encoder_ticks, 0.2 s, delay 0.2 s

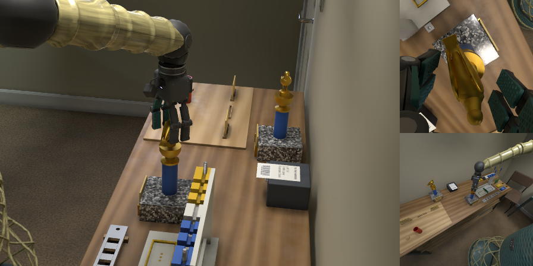R joints 141 65 28 123 99 69 -148, 581 -394 227, -1 0 -100, -23 97 0, 74. Torso joints 733. Camera 192 -1682 940, 30 83 -47, 95 -32 4
3649,2791,2365,3451,3176,2828,363,74,733

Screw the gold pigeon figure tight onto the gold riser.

3651,2793,2364,3453,3176,2828,363,21,733
